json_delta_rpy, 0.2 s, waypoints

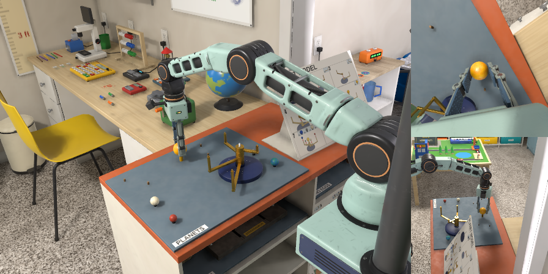R 712 57 67, 0 1 -100, 94 -35 -1, 43. Camera -286 645 747, 71 -50 -49, -60 -79 -7

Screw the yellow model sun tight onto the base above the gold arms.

{"arm": {"position": {"x": -1.3, "y": -0.7, "z": 13.5}, "rotation": {"roll": 0.0, "pitch": 0.0, "yaw": 1.0}, "grip": 0.25}}
